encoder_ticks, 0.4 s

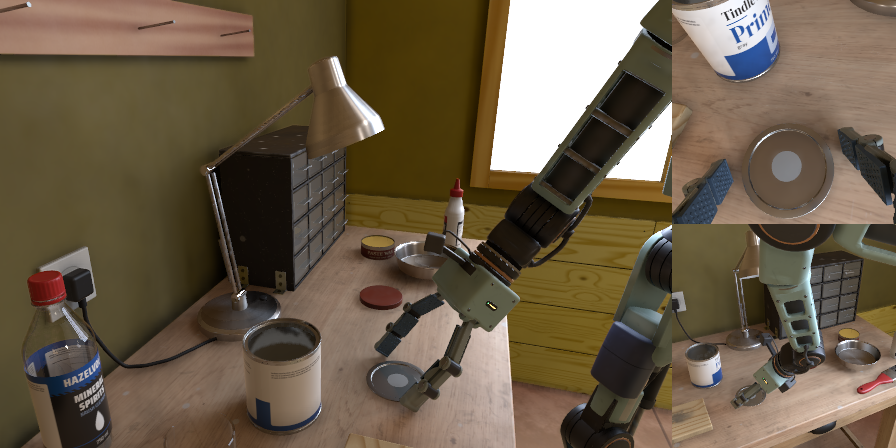R joints -23 70 -33 117 164 43 47, 575 -86 790, 63 -12 -77, -18 -98 1, 105. Torso joints 439. Camera 853 383 1192, -34 -88 -33, -93 36 1
1781,2848,1674,3384,3910,2533,2584,105,439

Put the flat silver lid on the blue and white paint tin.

1773,2851,1668,3388,3913,2536,2590,105,438
